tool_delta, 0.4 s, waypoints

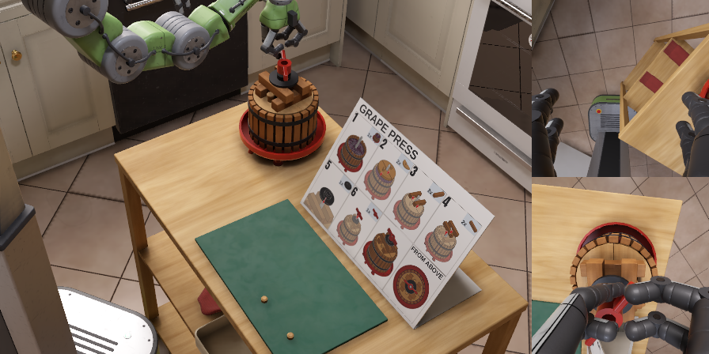R 40 1080 1506, -1 100 -1, 77 1 64, 0, tips -1 -2 148, 18 12 108, -18 11 108, -18 -11 108. L -267 1046 1677, 0 100 0, 92 0 -38, 126, tips 18 74 147, 18 -74 147, -18 -74 147, -18 74 147. Base. Camera 1328, 1 71 71, 100 -1 0

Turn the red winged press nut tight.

R430507500499500499500t501502500i500500500m500499500r500500501 B500500500
